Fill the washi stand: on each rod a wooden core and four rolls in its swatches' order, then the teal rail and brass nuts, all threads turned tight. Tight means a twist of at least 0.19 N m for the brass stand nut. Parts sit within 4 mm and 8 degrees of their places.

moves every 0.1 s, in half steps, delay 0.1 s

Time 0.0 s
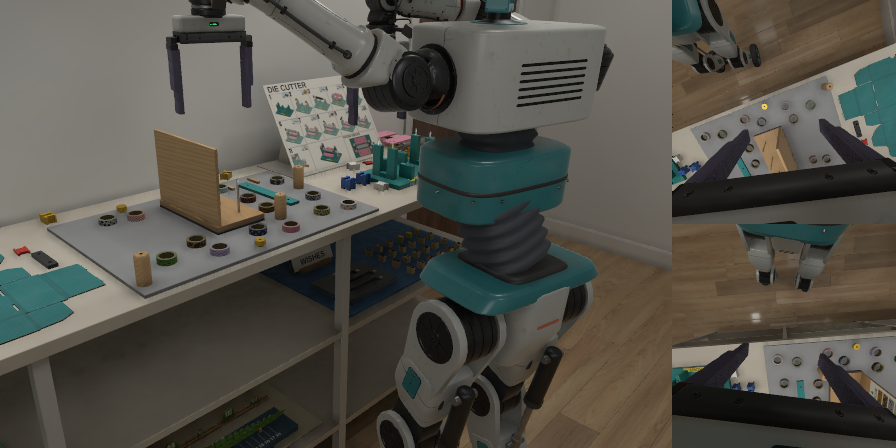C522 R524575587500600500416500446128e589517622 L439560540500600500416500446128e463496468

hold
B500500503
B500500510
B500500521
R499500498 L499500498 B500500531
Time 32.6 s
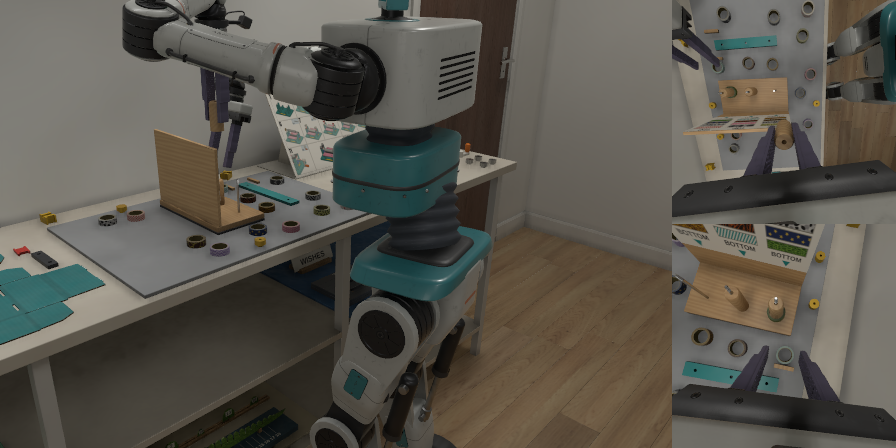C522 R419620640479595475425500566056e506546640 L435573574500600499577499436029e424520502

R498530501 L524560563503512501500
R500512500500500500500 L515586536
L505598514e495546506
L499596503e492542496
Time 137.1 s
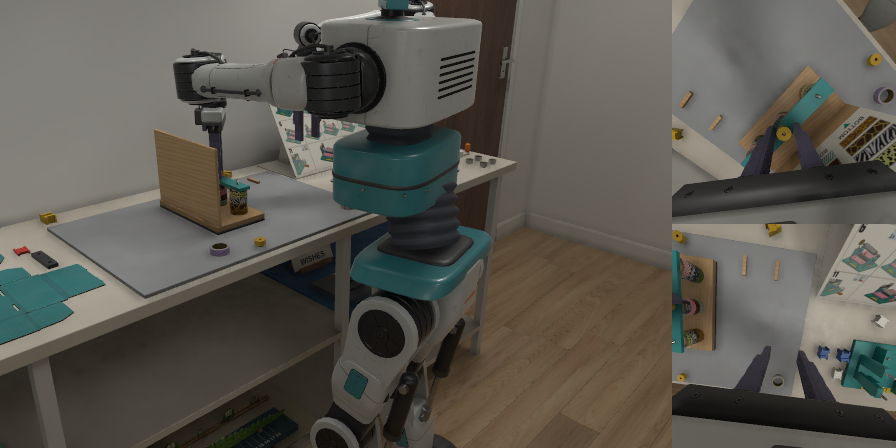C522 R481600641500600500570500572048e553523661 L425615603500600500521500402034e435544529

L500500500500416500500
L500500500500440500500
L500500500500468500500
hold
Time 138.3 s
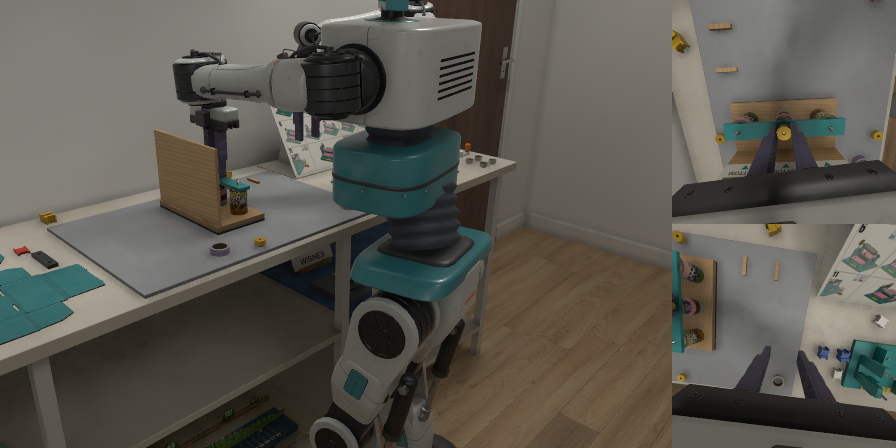C522 R480599641500600500570500572048e553523661 L425615603499600500578500437023e435544529

L502500499499524498500
L502500499500548500500
L502500499500574500500e498494501
L502500499499594498500
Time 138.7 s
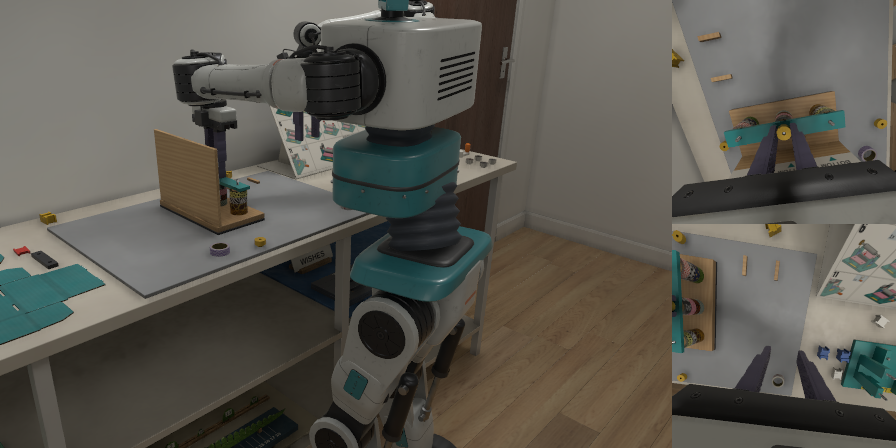C522 R480600641500600500570500572048e553523661 L425615603499600500565500424023e435545529

L500500500499602498500
L500500500499604498500
L502500499500606500500e498496497
L500500500500606500500
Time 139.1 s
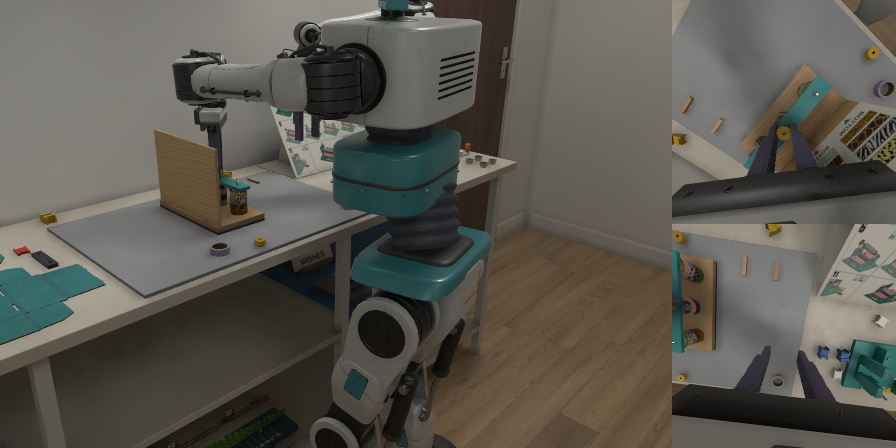C522 R481599641500600500570500572048e553523661 L425615603500600500495500400023e435544528

L500500500500604500500
L500500500500604500500
L500500500500606500500e499496498
L500500500500606500500
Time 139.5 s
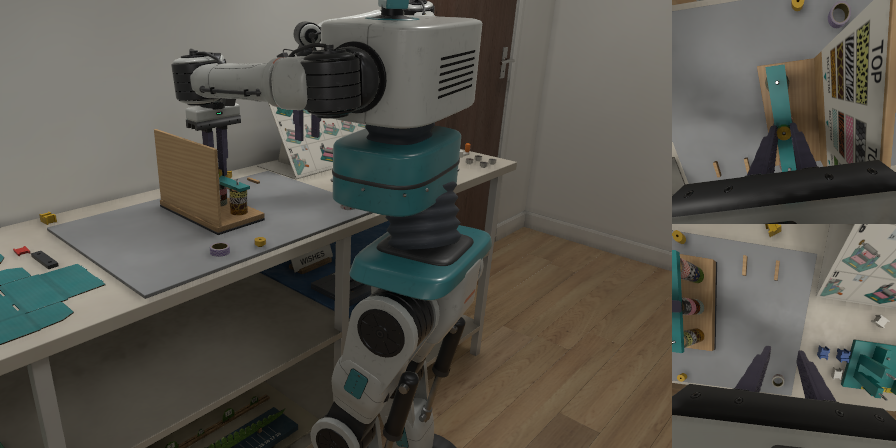C522 R481600641500600500570500572048e552522661 L425615603500600501424500435023e434544528

L500500500500604500500
L502500499500604500500e499498503
L502500499500606500500
L502500499500606500500
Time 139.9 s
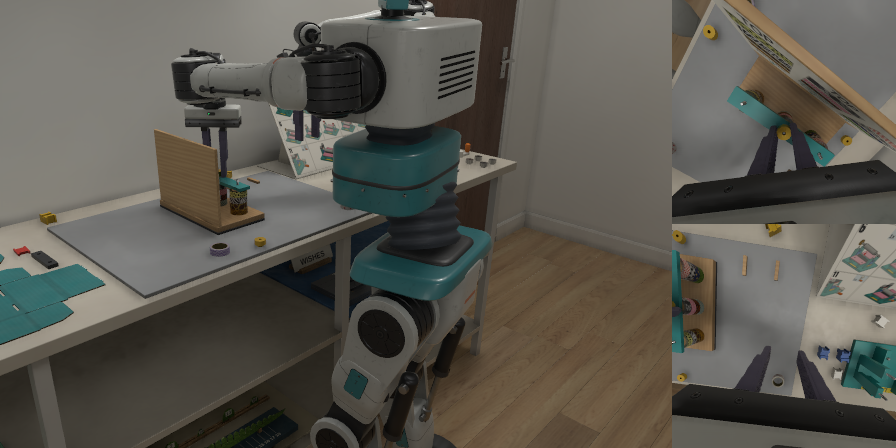C522 R481600641500600500570500572048e553523661 L425615603500600501400500509023e434544528

L502500499500606500500e500496500
L502500499500606500500
L502500499500604500500
L502500499500604500500
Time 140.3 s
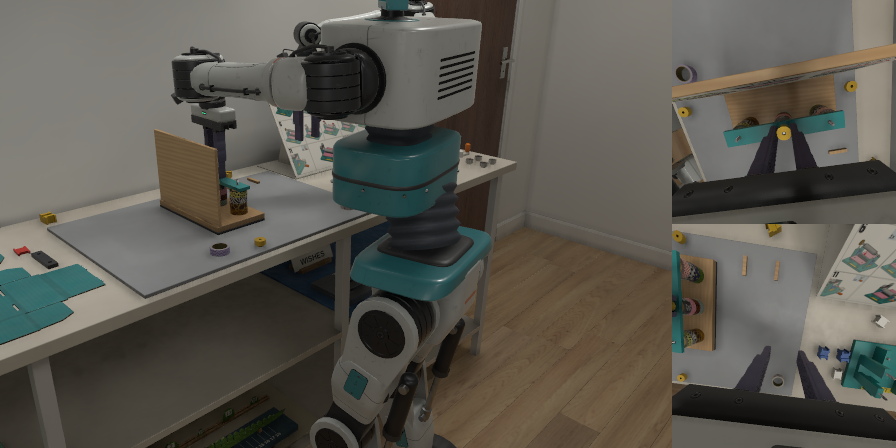C522 R480600641500600500570500572048e553523661 L425615603501600500438500579023e434543528

L502500499500606500500e500494500
L502500499500606500500
L502500499500606500500
L502500499500602500500
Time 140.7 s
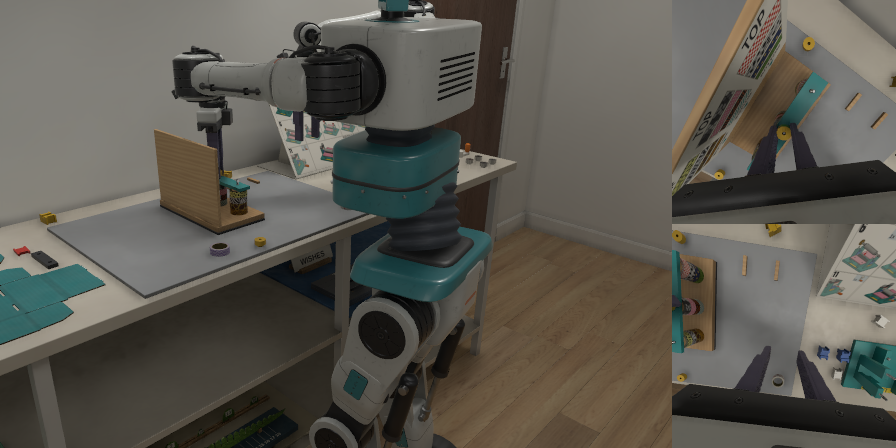C522 R480600641500600500570500572048e553523661 L425615603501600500514500599023e434543529

L502500499500584500500
L500500500500562500500
L498500501500534500500
hold
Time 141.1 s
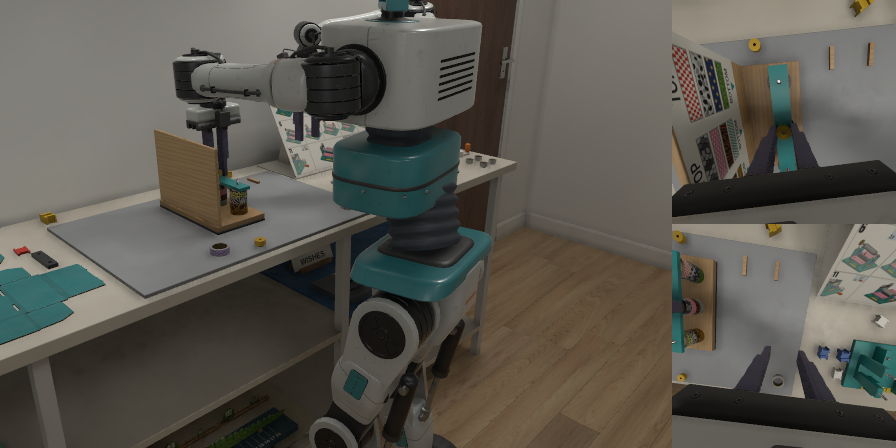C522 R480599641500600500570500572048e553523661 L425615603500600500569500572026e435544529

L500500500
hold
L500500500500502500519
Le500492500
L500500500500500500500
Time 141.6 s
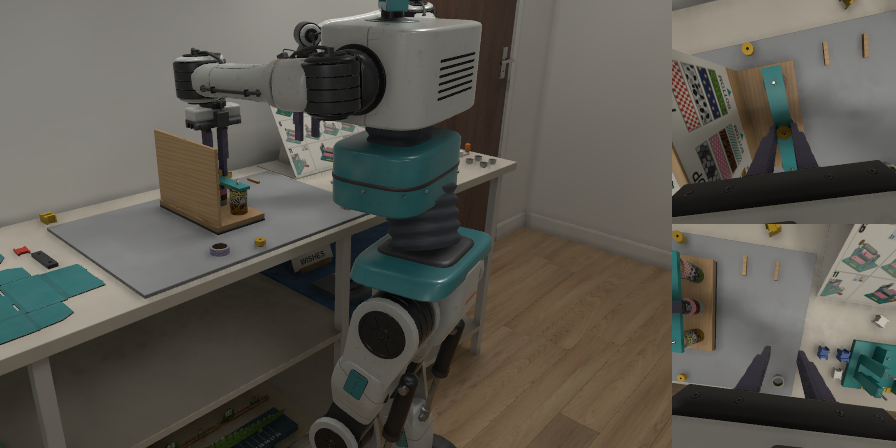C522 R480599641500600500570500572048e553523661 L425615603500600500573500568028e435543529

hold
hold
hold
R499502491500492500496 L500488500
R495506479500482500500 L500470500
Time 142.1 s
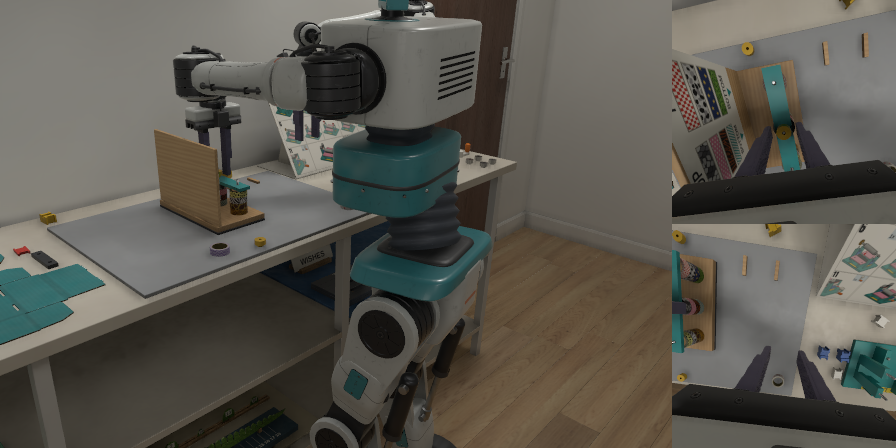C522 R481600641500600500570500572048e553523661 L425615603500600500573500568044e435543529

R490510461500464500500 L499442498
R484514445500448500500 L499420496
R481518433500440500500 L498408482
R481520426500434500500 L495406467e482450471
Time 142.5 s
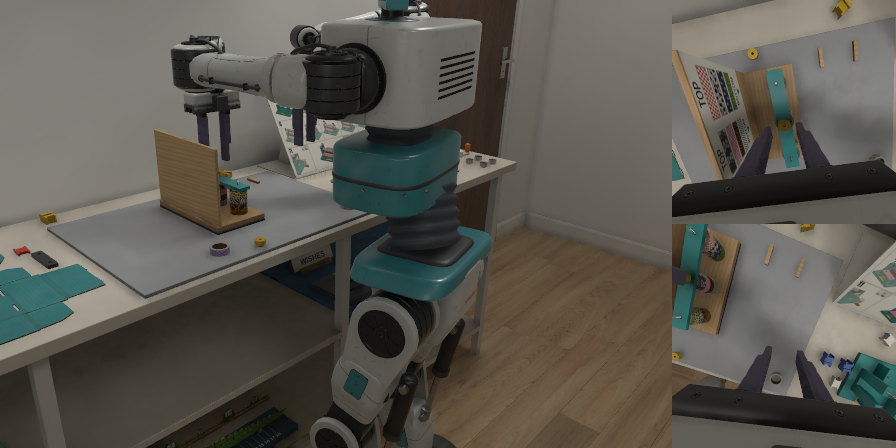C522 R479602632500600500549500587044e548523660 L425603603500600500573500568044e434537528

R480520424500432500500 L487416446e472454449
R480518424498432501500 L484434424e463466428
R480520424498432501500 L481456409e460480413
R480520424500430500500 L478474401e462492402
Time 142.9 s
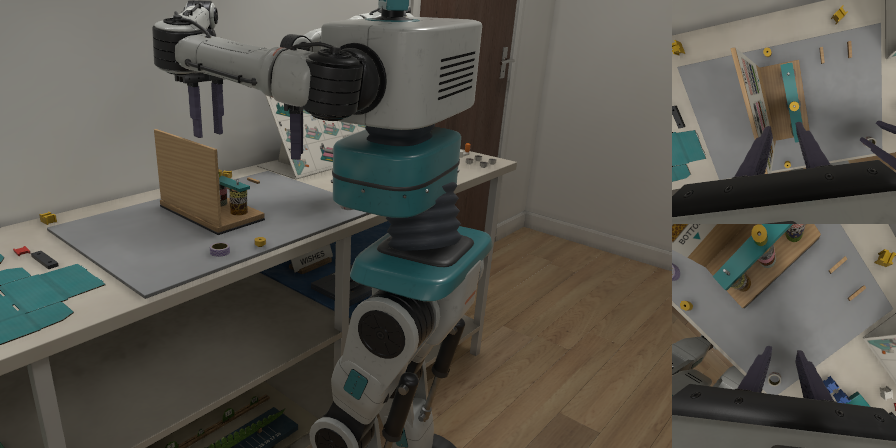C522 R474606616500600500499500600044e535524657 L423585591500600500573500568044e428528517

R480520424500430500500 L478486397e468500403
R481518426498432501500 L478490397e475504400
R481520426498432501500 L479492395e483502405
R481520426498432501500 L479492395e491502402
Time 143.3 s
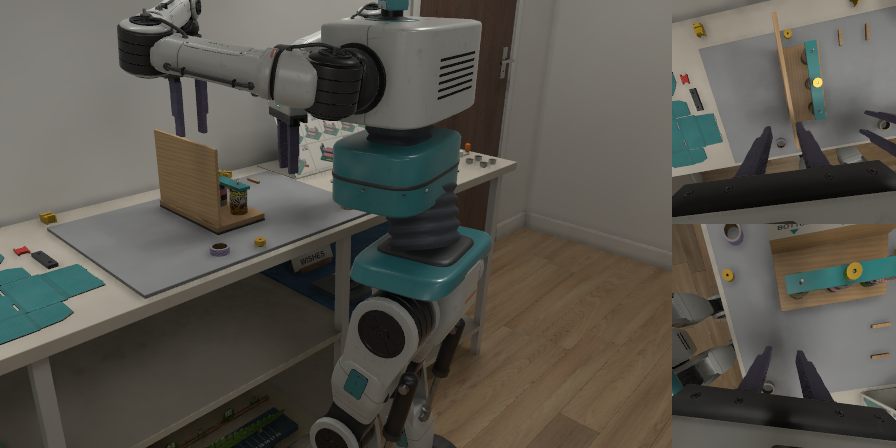C522 R470611599501600500447500585044e521526651 L419580568500600500573500569044e421527494

R480520424500432500500 L478492397e498502405
R480520424500432500500 L479490398
R481520426498432501500 L480490404
R481520426498432501500 L482494413
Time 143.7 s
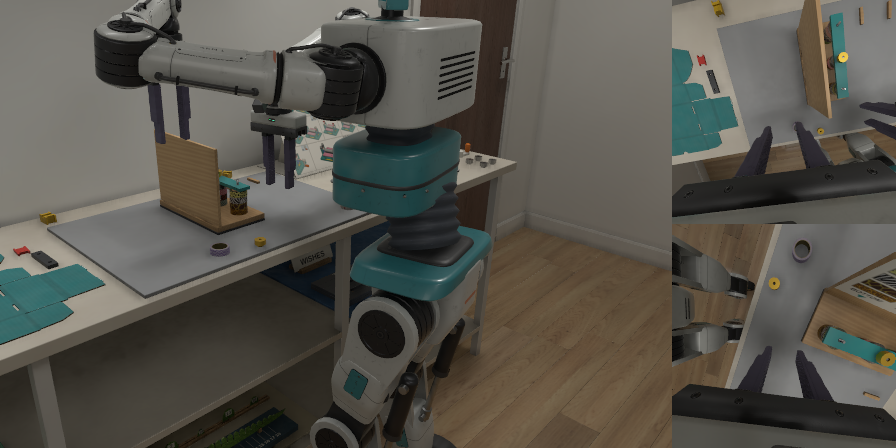C522 R466615582501600500411501546044e508529641 L414578545500600500573500568044e421527472

R479518427500432500500 L487496439
R479520427500432500500e452512441 L491496462
R481522426498430501500 L496498483
R482524428498432501500 L499500496
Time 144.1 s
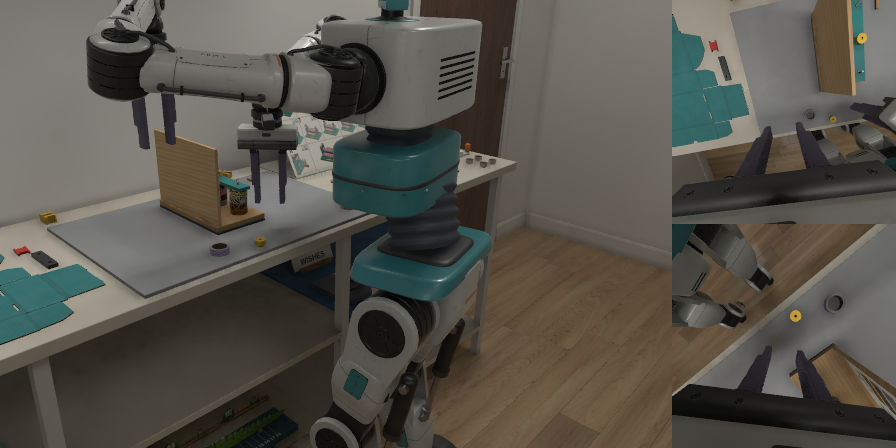C522 R462619565501600500400501495044e497532628 L412577531500600500573500568044e424529459

R483528436498442501500 L500500500
R488532450498454501500
R492528471499474503500
R497522492
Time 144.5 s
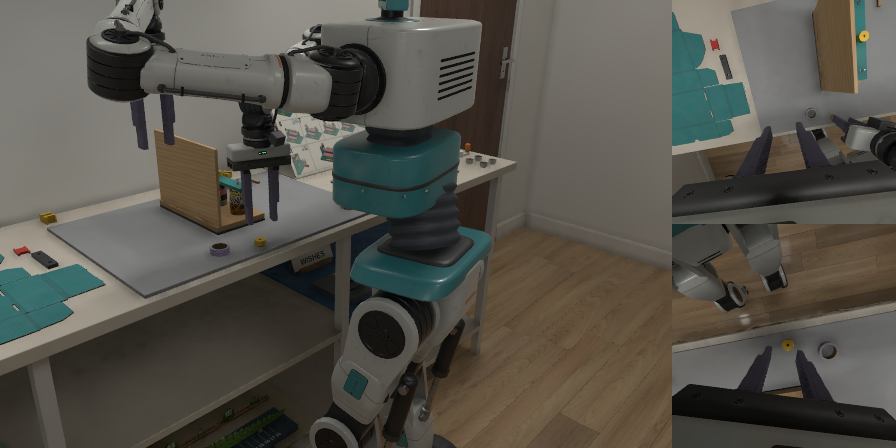C522 R459626551501600500412501452044e490538616 L412577530500600500573500568044e424529459

R498512501500500500500
R498504501
R500502500
hold
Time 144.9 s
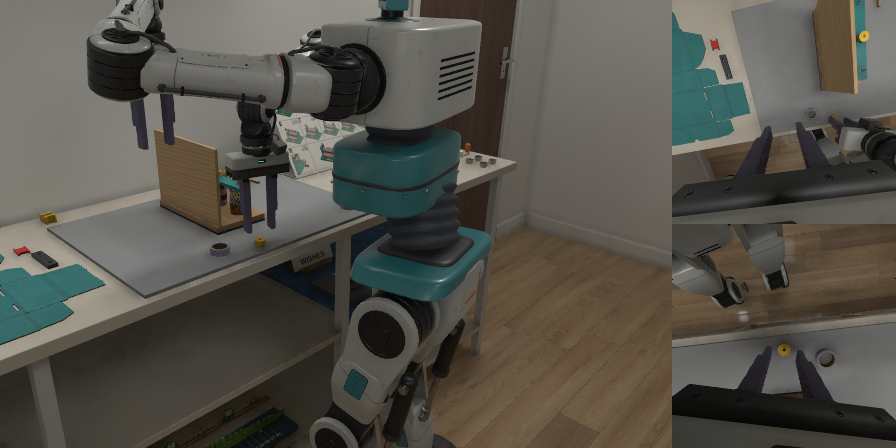C522 R458629550500600500414500449044e489539615 L412577530500600500573500568044e424529459

hold
hold
R500506500
R500516500
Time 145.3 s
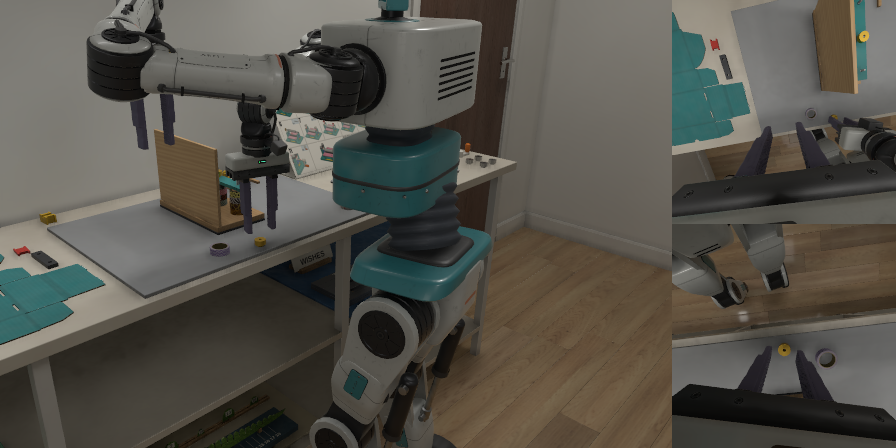C522 R458629550500600500414500449044e489539615 L412577530500600500573500568044e424529459

R500530500
R500538500
R500532500
R500520500499500503500
